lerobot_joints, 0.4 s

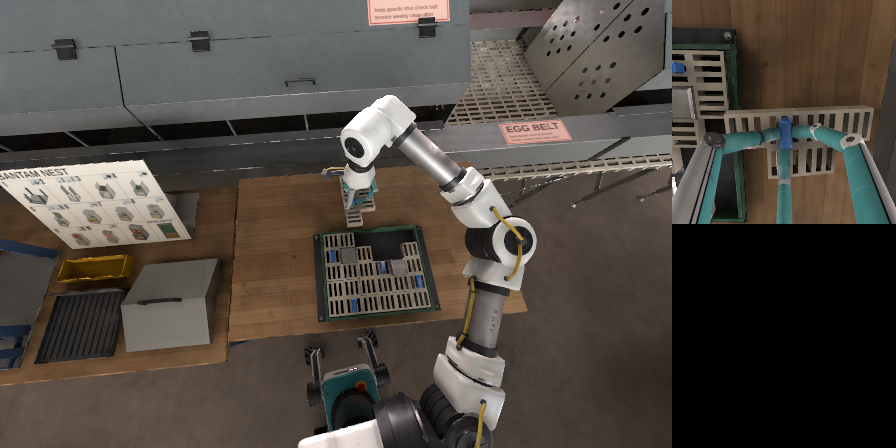R joints 135 33 -90 70 -78 106 -104, 717 -145 74, 0 0 -100, 80 -60 0, 14, tips 0 -10 200, 12 8 202, -14 9 200. Torso joints 73. Base. Camera 415 -18 719, 35 -8 -93, -22 -98 0
{"j1.pos": 135.3, "j2.pos": 32.6, "j3.pos": -89.7, "j4.pos": 69.9, "j5.pos": -78.2, "j6.pos": 105.9, "j7.pos": -104.4, "grip.pos": 8, "thumb_x.pos": 0.0, "thumb_y.pos": -10.3, "thumb_z.pos": 200.2, "index_x.pos": 12.1, "index_y.pos": 7.9, "index_z.pos": 201.5, "middle_x.pos": -13.6, "middle_y.pos": 8.7, "middle_z.pos": 199.6, "t1.pos": 72.7, "forward.pos": 0.0, "left.pos": 0.0, "turn_left.pos": 0.0}

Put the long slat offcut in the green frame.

{"j1.pos": 142.3, "j2.pos": 35.3, "j3.pos": -94.2, "j4.pos": 76.6, "j5.pos": -75.4, "j6.pos": 105.2, "j7.pos": -83.6, "grip.pos": 0, "thumb_x.pos": 0.0, "thumb_y.pos": 1.0, "thumb_z.pos": 196.5, "index_x.pos": 3.0, "index_y.pos": -3.6, "index_z.pos": 197.1, "middle_x.pos": -7.2, "middle_y.pos": 3.0, "middle_z.pos": 196.9, "t1.pos": 72.0, "forward.pos": 0.1, "left.pos": -0.1, "turn_left.pos": 0.0}
